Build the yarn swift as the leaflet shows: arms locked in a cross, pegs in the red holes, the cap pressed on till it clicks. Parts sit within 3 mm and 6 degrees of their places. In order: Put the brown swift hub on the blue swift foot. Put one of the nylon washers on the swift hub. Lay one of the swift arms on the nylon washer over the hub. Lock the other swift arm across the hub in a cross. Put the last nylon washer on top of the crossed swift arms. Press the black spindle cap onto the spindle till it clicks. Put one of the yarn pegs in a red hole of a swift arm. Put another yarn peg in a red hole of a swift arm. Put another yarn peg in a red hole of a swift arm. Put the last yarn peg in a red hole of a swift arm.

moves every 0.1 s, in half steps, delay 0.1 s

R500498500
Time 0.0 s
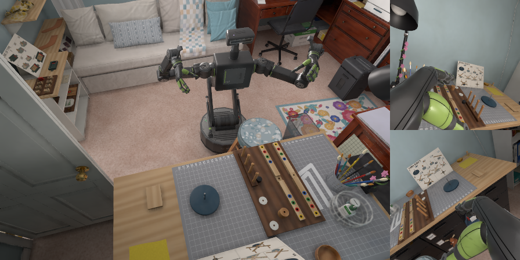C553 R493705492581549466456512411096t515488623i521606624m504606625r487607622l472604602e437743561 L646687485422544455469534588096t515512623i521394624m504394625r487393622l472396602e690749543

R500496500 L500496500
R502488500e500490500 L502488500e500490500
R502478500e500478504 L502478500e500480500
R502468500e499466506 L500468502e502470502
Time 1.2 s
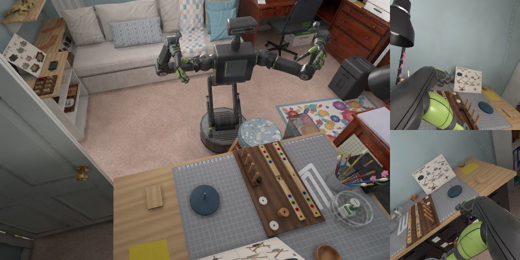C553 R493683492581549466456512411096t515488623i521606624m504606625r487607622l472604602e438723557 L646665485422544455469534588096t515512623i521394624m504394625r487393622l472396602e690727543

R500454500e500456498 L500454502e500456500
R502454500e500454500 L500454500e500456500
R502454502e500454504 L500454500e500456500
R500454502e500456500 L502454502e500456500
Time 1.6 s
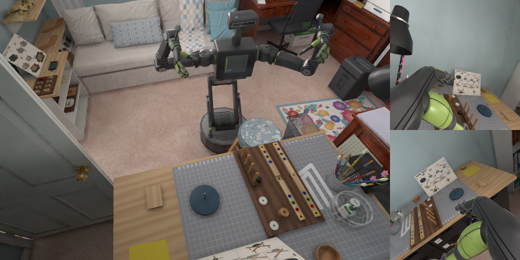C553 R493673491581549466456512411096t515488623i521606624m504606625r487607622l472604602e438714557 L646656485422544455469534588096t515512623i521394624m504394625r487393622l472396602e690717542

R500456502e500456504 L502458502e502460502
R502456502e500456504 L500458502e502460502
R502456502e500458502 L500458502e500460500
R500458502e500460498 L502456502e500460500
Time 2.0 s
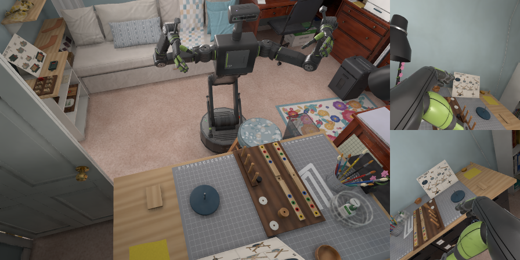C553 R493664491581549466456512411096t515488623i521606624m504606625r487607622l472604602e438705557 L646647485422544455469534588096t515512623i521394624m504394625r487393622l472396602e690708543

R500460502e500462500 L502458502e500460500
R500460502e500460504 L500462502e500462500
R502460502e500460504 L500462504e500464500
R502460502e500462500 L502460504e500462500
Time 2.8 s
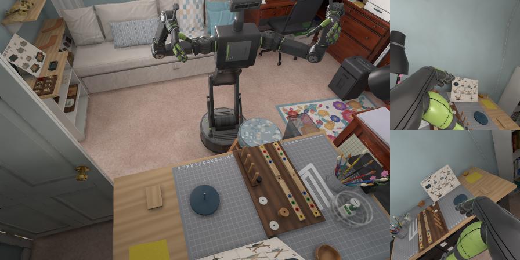C553 R493649491581549466456512411096t515488623i521606624m504606625r487607622l472604602e438690558 L646632485422544455469534589096t515512623i521394624m504394625r487393622l472396602e690694543

R502488502e496478524 L502486504
R502494504e497490510
Re500502496
hold
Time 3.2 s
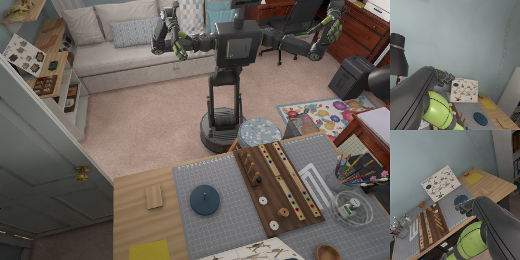C553 R493647491581549466456512411096t515488623i521606624m504606625r487607622l472604602e437685562 L646630485422544455469534588096t515512623i521394624m504394625r487393622l472396602e691691544

hold
hold
B500497499
B500490496
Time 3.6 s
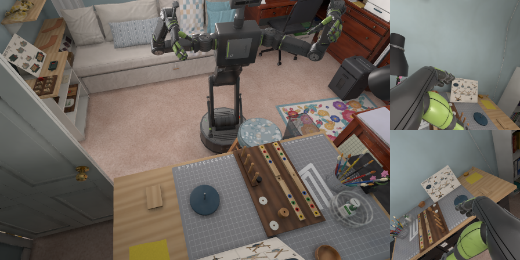C553 R493647491581549466456512411096t515488623i521606624m504606625r487607622l472604602e436686561 L646630485422544455469534589096t515512623i521394624m504394625r487393622l472396602e690691543

B501481492
B501472488
B501463485
B501456482
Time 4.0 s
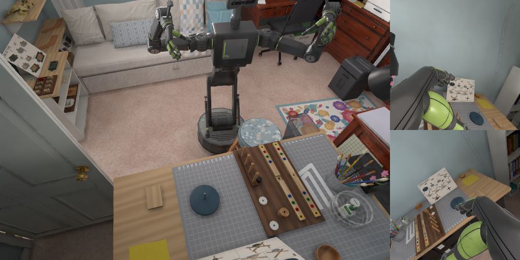C553 R482647492579549464453512412096t515488623i521606624m504606625r487607622l472604602e429685564 L635630482421543457471534589096t515512623i521394624m504394625r487393622l472396602e682691540

B502450480
B502445478
B501441476
B501439475
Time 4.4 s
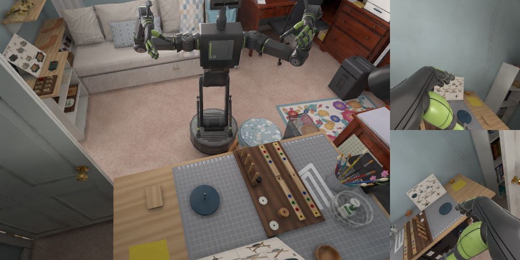C553 R454647495577549459448512416096t515488623i521606624m504606625r487607622l472604602e407686569 L605630475418544462477534591096t515512623i521394624m504394625r487393622l472396602e658691531

B501439475
B502439475
B502441476
B501444477
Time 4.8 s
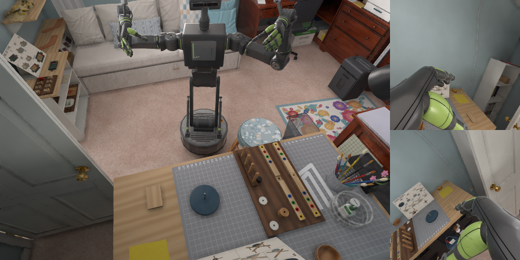C553 R420647502574549453442512420096t515488623i521606624m504606625r487607622l472604602e379686579 L569630470416544469484534592096t515512623i521394624m504394625r487393622l472396602e627691522

B501449479
B501455482
B501462485
B501470488
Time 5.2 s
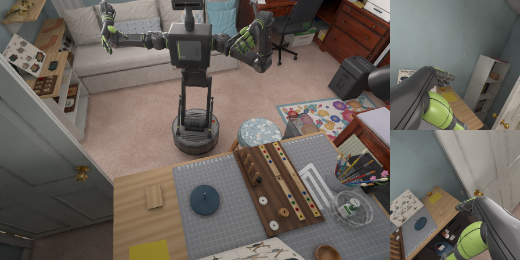C553 R393648509571548449437512423096t515488623i521606624m504606625r487607622l472604602e357686588 L540629468414544474489534593096t515512623i521394624m504394625r487393622l472396602e601691516

B501478491
B501487495
B502496498
B506502498
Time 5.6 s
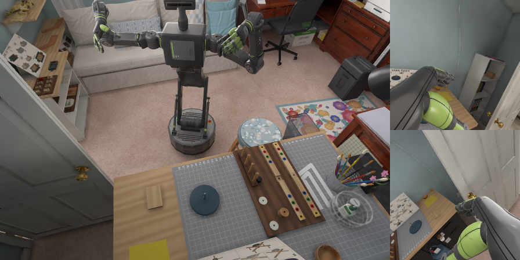C553 R383648511570548448435512425096t515488623i521606624m504606625r487607622l472604602e347686592 L530629468414544476491534593096t515512623i521394624m504394625r487393622l472396602e589691514

B513504495
B522504492
B530505489
B537507486
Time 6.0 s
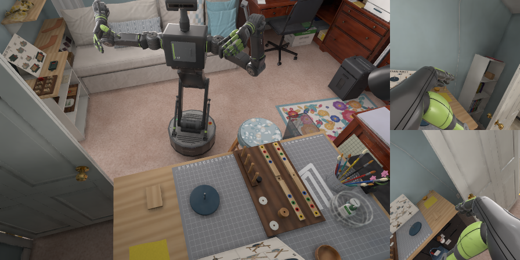C553 R383647506569549446433512426096t515488623i521606624m504606625r487607622l472604602e347686587 L529629459413543477493535594096t515512623i521394624m504394625r487393622l472396602e587691502

B543508483
B548508482
B553509480
R502498500 B556510479
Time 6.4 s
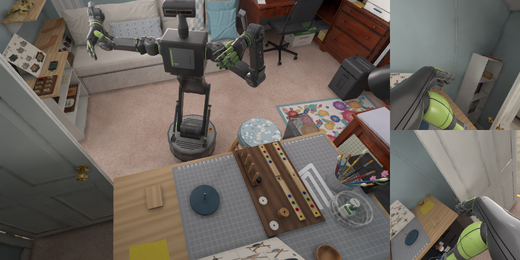C553 R379647490566549442430512430096t515488623i521606624m504606625r487607622l472604602e348686574 L521629435412544482498534594096t515512623i521394624m504394625r487393622l472396602e582691476

B559511478
B560511478
B561511477
B560510477
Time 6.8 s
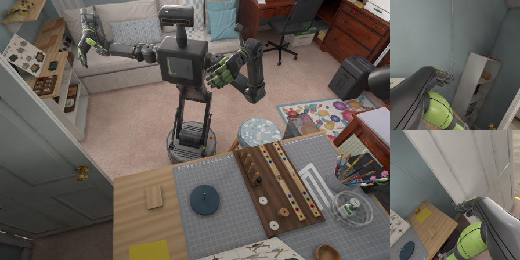C553 R373647470562549438425512435096t515488623i521606624m504606625r487607622l472604602e347686557 L511630406411544488504534594096t515512623i521394624m504394625r487393622l472396602e575691444

B558510478
B554509480
B549509482
B544508483
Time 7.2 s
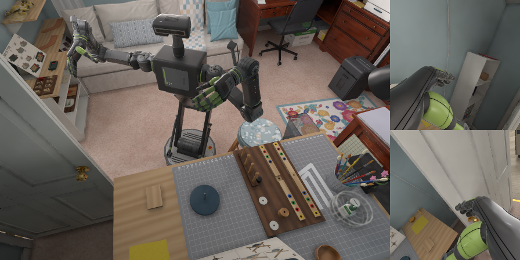C553 R365648453558549435421512439096t515488623i521606624m504606625r487607622l472604602e346685542 L500630380410544494510534593096t515512623i521394624m504394625r487393622l472396602e566691415

B539507485
B532506488
B524505491
B517503494
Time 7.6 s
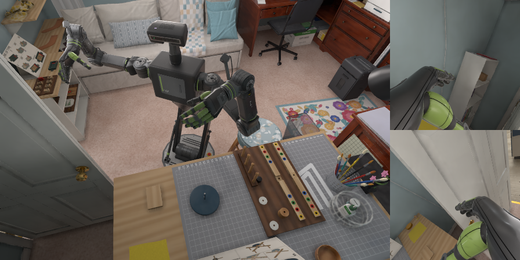C553 R361647444556549433419512442096t515488623i521606624m504606625r487607622l472604602e345685534 L493630367410544497514534593096t515512623i521394624m504394625r487393622l472396602e561691400

B509502497
hold
hold
hold
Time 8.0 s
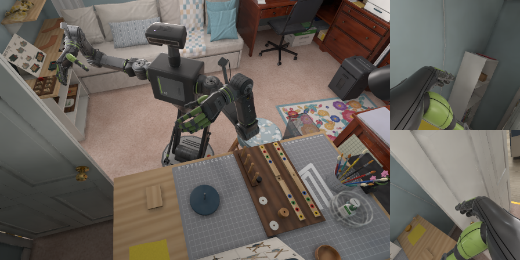C553 R360647442555549432419512443096t515488623i521606624m504606625r487607622l472604602e344685531 L492629364410544498514535593096t515512623i521394624m504394625r487393622l472396602e559691394

hold
hold
hold
hold
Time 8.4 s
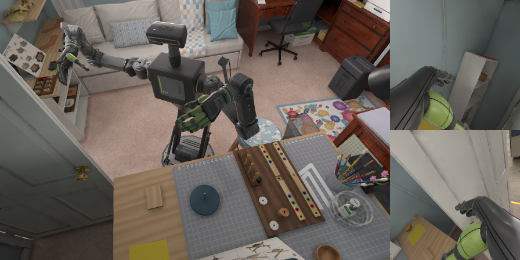C553 R360647442555549432419512443096t515488623i521606624m504606625r487607622l472604602e344686530 L491630364410544498514534593096t515512623i521394624m504394625r487393622l472396602e559691394

hold
hold
R502498502 L502498502
Li501500500r500511501l500502501
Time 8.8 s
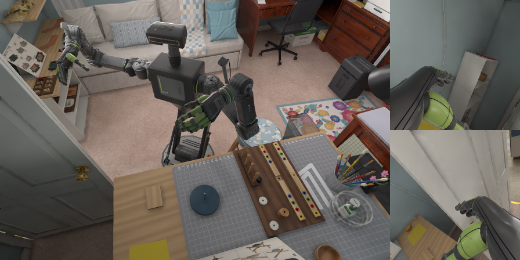C553 R360647442555549432419512443096t515488623i521606624m504606625r487607622l472604602e344686530 L491630364410544498514534593096t515512623i521394624m504394625r487393622l472396602e559691394

Li502500500m501500500r500542494l502524507
Li502500500m502500500r502563467l506554496
Lr503551448l507561468
Lr502523457l505538455
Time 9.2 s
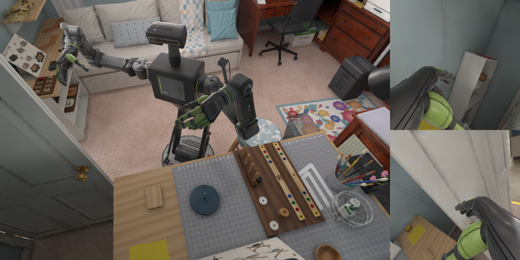C553 R360647442555549432419512443096t515488623i521606624m504606625r487607622l472604602e344686530 L491630363410544498514534593096t515512623i523395624m506394625r489457591l477451597e559691394

Ll501511465
Ll500500486
Lt500499500i501501500m500501500r500499495l500499494
L513502493500496498500t500488501i500515501m500512500
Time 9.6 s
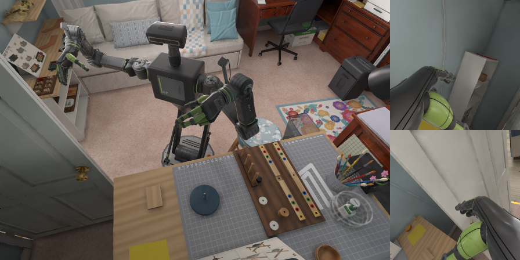C553 R360647442555549432419512443096t515488623i521606624m504606625r487607622l472604602e344686530 L491630364410544498514534593096t515512623i523395624m506394625r490460569l478462562e559691394

L528506481502488496500i500515501
L548512465505478494500t500486501i500513500m500512500
L565516450505470490500t500488500i500510500m500512500
L576526443505466488500t500494500i500505500m500511500
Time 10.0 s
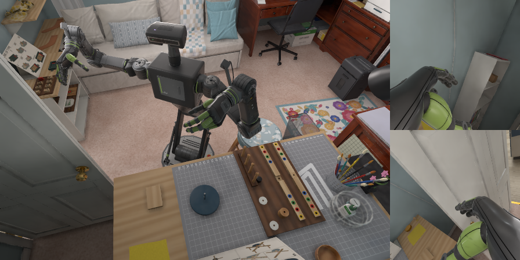C553 R360647442555549432419512443096t515488623i521606624m504606625r487607622l472604602e344686530 L498632357412547488505532595074t515498624i523411625m506407625r490460566l478461560e562691396

L580534444505466488500t500495500i500504500m500505500
L576542449507466491500
L569546459507468491500t500492500i500504500m500501500r500500498l501500498
L561550472507468493500t500498500i500501500m500502500r500500499l501500499
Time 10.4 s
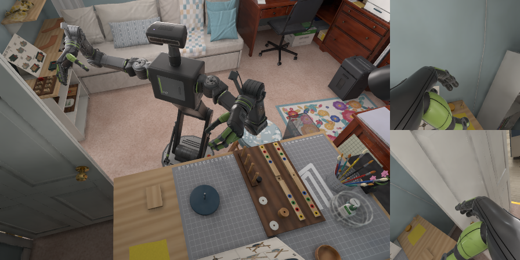C553 R360647442555549432419512443096t515488623i521606624m504606625r487607622l472604602e344686530 L517642344423555468481527594059t515490624i523417625m506415625r490460566l478461560e571693403

L554550481509466493500t500493500i500504500m500506499r500500498l500500498
L554556487511464493500t500502500i500499500m500501500r500500501l500500501
L555566490513464493500
L557574490513464493500
